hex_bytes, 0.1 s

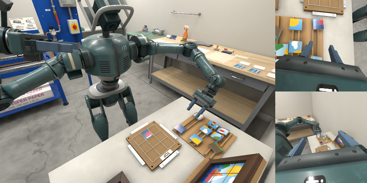R -188 115 388, 96 16 24, 28 -23 -93, 110. L 320 525 559, -50 83 -24, -44 -1 90, 54. Base. Camera 603, 1 57 82, 100 -1 0

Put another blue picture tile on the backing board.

8008008008008008000007397F37C47FC81F83081B800800800
